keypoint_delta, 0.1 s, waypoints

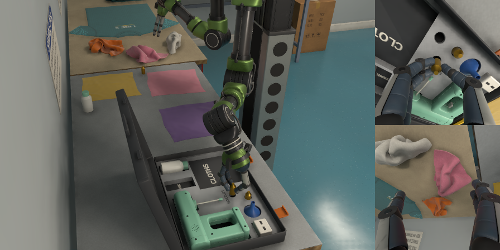R -155 699 2016, -24 94 24, -15 21 -97, 126, tips 0 -75 146, 12 74 147, -12 74 147. L 145 825 878, 1 100 0, 73 0 -68, 10, tips 0 14 145, 12 -13 146, -12 -13 146. Base. Camera 884, 0 56 83, 100 0 0

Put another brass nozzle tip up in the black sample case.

R500500500501501500499500500 L501503501491499506505499492t500492496i500507497m500508497
